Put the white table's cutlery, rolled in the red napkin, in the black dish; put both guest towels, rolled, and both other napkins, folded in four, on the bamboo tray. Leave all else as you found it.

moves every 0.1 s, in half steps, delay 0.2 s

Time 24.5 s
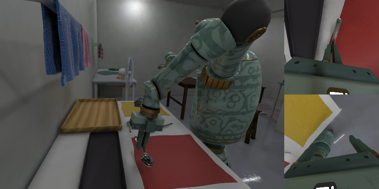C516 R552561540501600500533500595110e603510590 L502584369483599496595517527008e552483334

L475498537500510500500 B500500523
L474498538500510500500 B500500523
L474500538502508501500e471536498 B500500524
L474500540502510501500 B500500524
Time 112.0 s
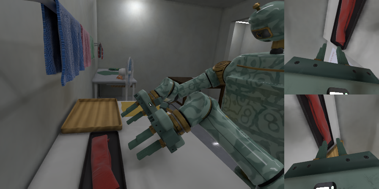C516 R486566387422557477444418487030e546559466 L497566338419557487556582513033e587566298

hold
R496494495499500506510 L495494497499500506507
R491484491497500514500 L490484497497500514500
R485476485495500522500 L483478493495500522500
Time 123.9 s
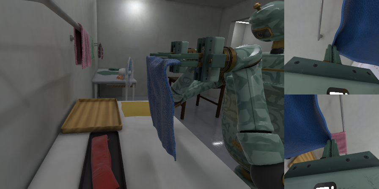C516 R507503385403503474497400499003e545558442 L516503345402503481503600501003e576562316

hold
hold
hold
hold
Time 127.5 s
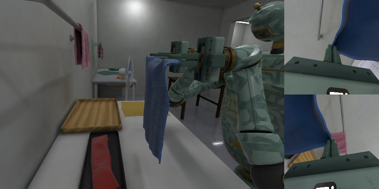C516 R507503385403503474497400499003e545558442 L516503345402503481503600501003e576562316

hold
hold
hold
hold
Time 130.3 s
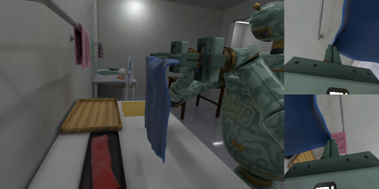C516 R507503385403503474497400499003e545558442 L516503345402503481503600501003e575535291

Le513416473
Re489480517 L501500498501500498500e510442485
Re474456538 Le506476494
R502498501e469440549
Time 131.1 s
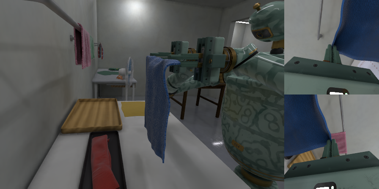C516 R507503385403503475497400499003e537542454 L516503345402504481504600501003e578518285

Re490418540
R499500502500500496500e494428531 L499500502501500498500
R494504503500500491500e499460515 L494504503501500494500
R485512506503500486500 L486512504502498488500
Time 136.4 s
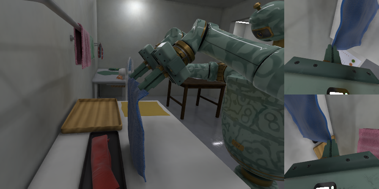C516 R490524389428567484434426485003e534520462 L499524348428567484566574515003e570513297

R506504501 L506506501
R514510503 L514510503
R520514504 L520512504
R523514504501500498500 L524514506499500497500
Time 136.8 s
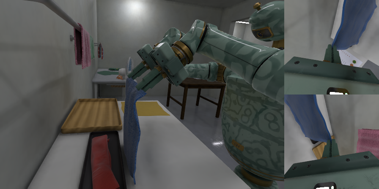C516 R490525389428567484435426485003e535521463 L499525348427567484565574515003e570514297

R527514505500500496500 L527514505500500496500
R528514506501500494500 L528512506501500494500
R530514507501500494500 L530514507501500494500
R530516507501500494500 L530516507501500494500
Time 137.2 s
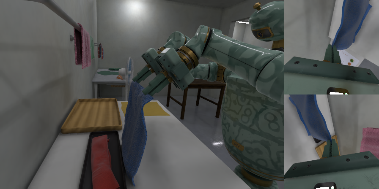C516 R496529390429569484433427485003e535521465 L505529350429569484567573515003e571514295

R531520506501500494500 L531520506501500494500
R531522506501500494500 L531522506501500494500
R530524507501500494500 L530524507501500494500e501504498
R530526507502500492500 L532524508502500492500e501506498
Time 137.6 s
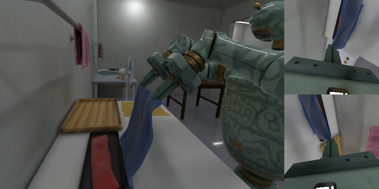C516 R502533391432572484430430484003e535520467 L511533351432572484570570516003e572513294

R530526507502500492500 L530526507502500492500
R529524505501500494500 L529526505502498492500
R525520504503500495500 L525520504
R519514503503500495500 L518512505502500496500
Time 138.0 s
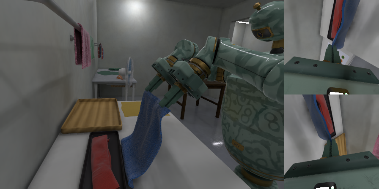C516 R508539393436575485427434484003e536521469 L517539353436576485574566517003e572514293

R510506503 L510506503
L504502500
hold
hold
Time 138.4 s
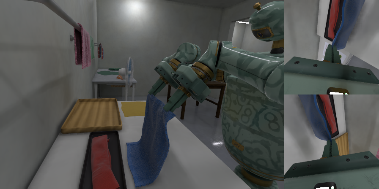C516 R511541393437577486425436483003e536520470 L520541353437577486575564517003e572515292

hold
hold
hold
hold
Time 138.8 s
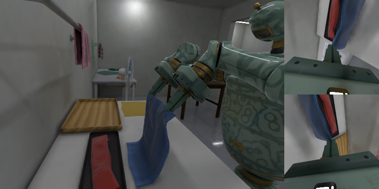C516 R511541393437577486425436483003e536520470 L520541353437577486575564517003e572514292

hold
hold
hold
hold
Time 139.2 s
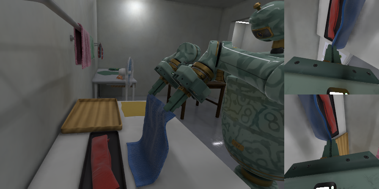C516 R511541393437577486425436483003e536520470 L520541353437577486575564517003e572514292

hold
hold
hold
hold
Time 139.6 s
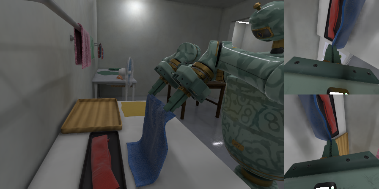C516 R511541393437577486425436483003e536520470 L520541353437577486575564517003e572514292

hold
hold
hold
hold
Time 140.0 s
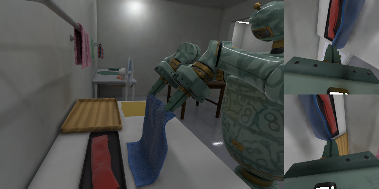C516 R511541393437577486425436483003e536520470 L520541353437577486575564517003e572514292

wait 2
R511508501499500497500 L510508503499500497500
R519518503500500496500 L519518503501500494500
R528528506502500492500 L528528506502500492500
R536536508502500488500 L536536508501500489500
R541540509502500488500e502514505 L541540509502500488500
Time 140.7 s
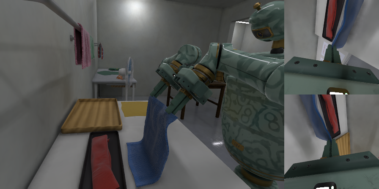C516 R514544394440579486423438482003e536521471 L523545354440579486577561518003e573515292

R541540509502500488500 L541540509503500486500
R539540508502500488500 L541538509504500489500
R539538508502500488500 L541538509504500489500
R541540509503500486500 L540540510503500486500
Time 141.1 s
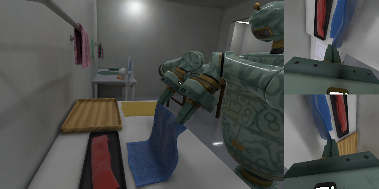C516 R523554396447584488418446481003e536523472 L532553356447584488582554519003e573517291

R541540509504500484500 L540540510501500485500e497520501
R541542509505500482500 L541542509502500483500
R539542508503500481500 L541542509504500480500
R539542508504500480500 L541542509505500478500
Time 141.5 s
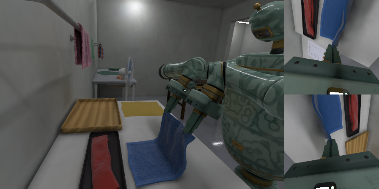C516 R531563398457590490412456480003e537526472 L540563358457590490587544520003e573521292

R541542509506500476500 L540542510506500476500
R541542509504500475500e504528505 L541542509506500476500
R539542508504500475500e505532503 L539540508506500476500
R536538508506500476500e505526503 L536538508504500475500
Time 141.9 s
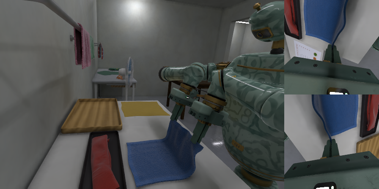C516 R540572400473596494406472479003e537530473 L549572360473596494594528522003e573525292

R532534508507500474500 L532534508505500473500
R527530505505500473500 L528528506507500474500
R525526504505500473500 L525526504507500474500
R522522505505500473500 L520524504505500473500
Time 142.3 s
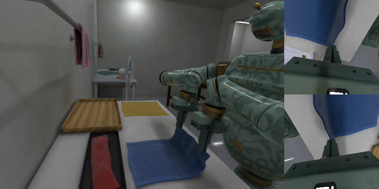C516 R547580401492600498403492478003e539535473 L556580362492600498597508522003e574531291

R522522505505500473500 L520522504505500473500e504526502
R518522505505500473500 L519520503505500473500
R514520503505500473500 L514518503505500473500
R508516502505500473500 L508516502505500473500
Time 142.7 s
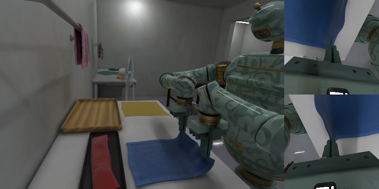C516 R551585403512599503403512478003e539539473 L560585362512599503597488522003e575536292

R502514501505500473500 L502516501507500474500
R496512498505500473500 L498514499507500474500
R494512499504500475500 L496512498504500475500
R493512501505500478500 L492512498504500477500
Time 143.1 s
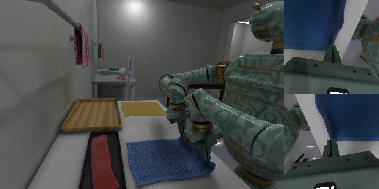C516 R552588402532595507408533479003e539541471 L561588363532595508592467521003e575539293

R491512500504500480500 L489510499504498480500
R489510496503500481500 L490510497505498482500
R488510498504500484500 L489510496504500484500
R488512498503500486500 L486510497504500484500
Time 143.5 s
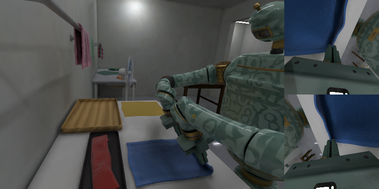C516 R549591402547588510414548480003e539542468 L558591362546588511586452520003e574541296

R488510498503500486500 L488508498503500486500
R489508499504500489500 L490506497501500489500
R492506498502500492500 L494504499502500492500
L496502498
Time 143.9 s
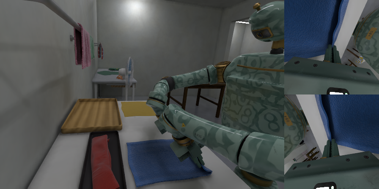C516 R546593401556582513420557482003e538542463 L556593361556582513580443518003e572542299

hold
hold
L502500501
hold
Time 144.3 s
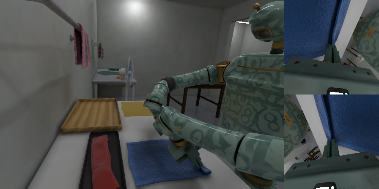C516 R546594401557581513421559482003e538543463 L555593361557581514579441518003e572542300

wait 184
R494500499e501506494 L494498499498500499500
R486500497 L486500497
R482500495 L481500497
R482500495 L484500496
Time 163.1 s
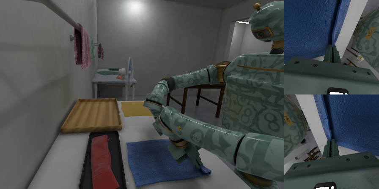C516 R545594401557581513421559482003e538543462 L554593361557581513579441518003e571541301

R489500499 L490500497
hold
hold
hold
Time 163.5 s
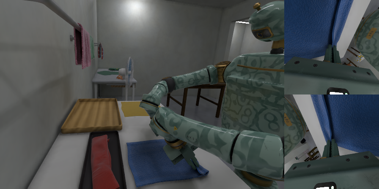C516 R542594400557581513421559482003e538543460 L551594360557581513579441518003e571541302

hold
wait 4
R502498501500500500512 L500500500500500500512
hold
L502498501
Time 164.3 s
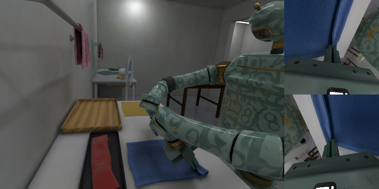C516 R542594400557581513421559482015e538543461 L551594360557581513579441518015e571541302

hold
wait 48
R496496498 L496496498
R492492498501500503500 L492492498501500503500
R489486496499500506500 L488488498499500506500
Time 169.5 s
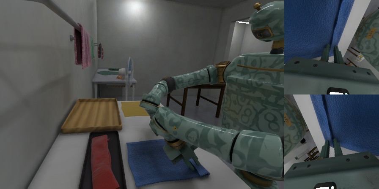C516 R541594400557581513421559482015e538543460 L551593360557581513579441518015e570541302

R487482495498500508500 L486484497498500508500
R489480494498500512500 L489482499498500512500
R495482493498500517500 L493482501497500519500
R500482491495500522500 L498482504495500522500e507496483
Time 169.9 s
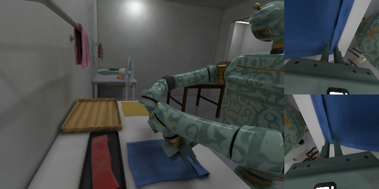C516 R539590399552585512417553481015e537540460 L548590360552585512582447519015e570538301

R506480489492500527500 L503482506495500527500
R509482491493500530500 L506482506494500528500
R510484490494500528500 L508484507493500530500
R515488490494500528500 L511490506494500528500
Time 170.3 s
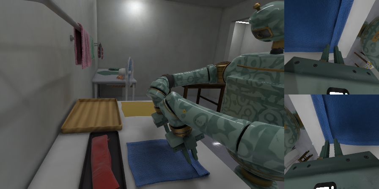C516 R540586397534594508409535479015e537538464 L548586361535593508591464521015e572537297

R518494492494500528500e504506509 L514494508494500528500
R522498494494500528500e504510509 L518498510494500528500
R523502495494500528500 L519502511494502528500
R518502496496500523500 L519502508495502522500
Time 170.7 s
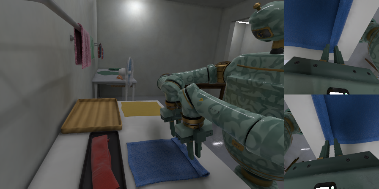C516 R543585395513599503403513478015e538539466 L551585362513599503596487523015e573536294

R513502498496500516500 L513500505498500517500
R508500498498500508500
L502500501
hold
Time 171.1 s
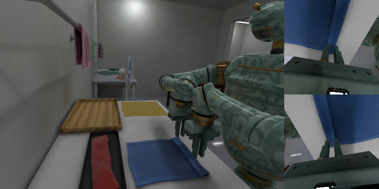C516 R546586395500600500402500478015e538539467 L553586363500600501597500522015e574536294

L502500501
hold
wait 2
L501502498
hold
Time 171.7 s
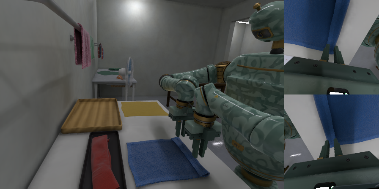C516 R546586395500600500402500478015e538539467 L553586364500600501597500522015e574536294

L502500501
hold
hold
R504506502499500506516 L503506499497500505516
R504514505497500510500 L504512500497500510500
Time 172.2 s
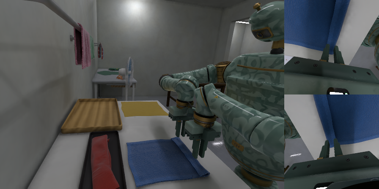C516 R546586395500600500402500478015e538539467 L553586364500600501597500522015e574536294

R506520506497500514500 L509518500497500514500
R508524507497500519500 L512524500495500518500
R508524507498500517500 L509526500496500516500
R506522506498500512500 L506522501498500512500e509526500
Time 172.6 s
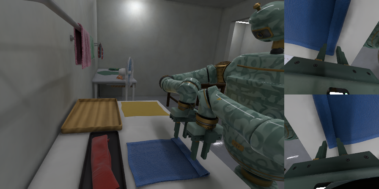C516 R547589396492600498403492478031e539543468 L555589363492600498597508522031e574539294

R503518504 L503518499
R502516501499500502500 L503514499500500504500
R500516500499500502500 L501514498
R500516500 L500514500
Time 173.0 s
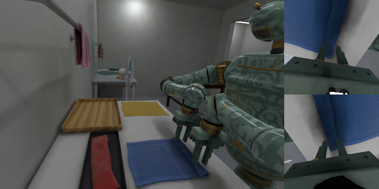C516 R548594397484599497404484478031e541546469 L555594363485599496596516522031e576543294

R500512500 L502512501
R502508501 L502506501
L502506501
hold
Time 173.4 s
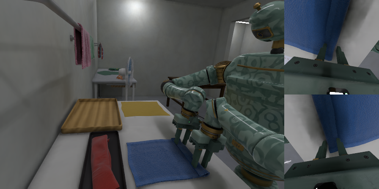C516 R548597397484599496404483478031e542548470 L555596363483599497596517522031e577545294

hold
R500504500502500501497 L502506501499500502497
Re502510496
hold
R500502500500500500497 L500506500499500497500
